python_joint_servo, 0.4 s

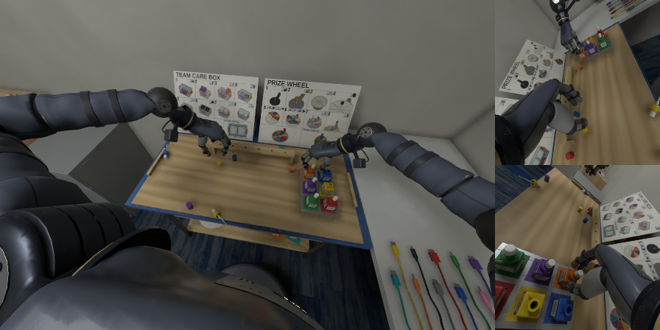R joints 74 27 -87 71 110 -59 -59, 579 -59 98, 0 0 -100, -2 100 0, 30, tips 15 24 124, 23 69 125, 7 69 126, -10 40 66, -21 39 59. L joints 122 81 -131 121 103 -45 -23, 431 281 194, 0 0 -100, -58 82 0, 34, tips 14 -22 125, 24 -71 125, 6 -71 126, -10 -40 66, -21 -39 59. Torso joints 720. Base. Head 23 53. Camera 118 28 624, 56 24 -79, 39 -92 0
right.servo_j([1.300, 0.480, -1.515, 1.232, 1.913, -1.028, -1.023])
right.gripper.move(0.030)
right.move_thumb(0.015, 0.024, 0.124)
right.move_index(0.023, 0.069, 0.125)
right.move_middle(0.007, 0.069, 0.126)
right.move_ring(-0.010, 0.040, 0.066)
right.move_little(-0.021, 0.039, 0.059)
left.servo_j([2.125, 1.420, -2.281, 2.116, 1.804, -0.782, -0.408])
left.gripper.move(0.034)
left.move_thumb(0.014, -0.022, 0.125)
left.move_index(0.024, -0.071, 0.125)
left.move_middle(0.006, -0.071, 0.126)
left.move_ring(-0.010, -0.040, 0.066)
left.move_little(-0.021, -0.039, 0.059)
torso.move(0.720)
base.move(0.000, 0.000, 0.000)
head.move(0.400, 0.917)

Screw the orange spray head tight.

right.servo_j([1.301, 0.273, -1.448, 0.867, 1.996, -1.449, -1.631])
right.gripper.move(0.021)
right.move_thumb(0.015, 0.029, 0.124)
right.move_index(0.023, 0.065, 0.125)
right.move_middle(0.007, 0.063, 0.126)
right.move_ring(-0.010, 0.040, 0.065)
left.servo_j([2.127, 1.420, -2.280, 2.119, 1.801, -0.783, -0.403])
left.move_thumb(0.015, -0.023, 0.124)
left.move_middle(0.006, -0.071, 0.125)
left.move_ring(-0.010, -0.040, 0.065)
